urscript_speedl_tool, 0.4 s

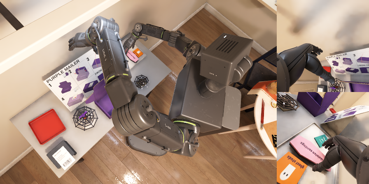R 101 1139 768, 0 100 0, -69 0 -72, 69, tips 13 -2 105, 17 80 106, 3 80 105, -10 81 102, -24 81 90. L -128 627 413, 0 100 0, 96 0 -29, 81, tips 13 10 103, 18 -89 104, 3 -90 105, -11 -90 102, -24 -88 86. Base. Camera 1194, 14 93 34, 99 -15 0

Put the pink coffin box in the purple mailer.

speedl(in_tool([-0.005, -0.001, 0.066, 0.00, 0.00, 0.00]), a=5) # right
rq_move(35) # right
set_thumb([0.000, 0.000, 0.000]) # right
set_index([0.000, 0.000, 0.000]) # right
set_middle([0.000, 0.000, 0.000]) # right
set_ring([0.000, 0.000, 0.000]) # right
set_little([0.000, 0.000, 0.000]) # right
speedl(in_tool([0.000, -0.001, 0.000, 0.00, 0.00, 0.00]), a=5) # left
rq_move(0) # left
set_thumb([0.000, 0.000, 0.000]) # left
set_index([0.000, 0.000, 0.000]) # left
set_middle([0.000, 0.000, 0.000]) # left
set_ring([0.000, 0.000, 0.000]) # left
set_little([0.000, 0.000, 0.000]) # left
set_base([0.000, 0.000, 0.000])
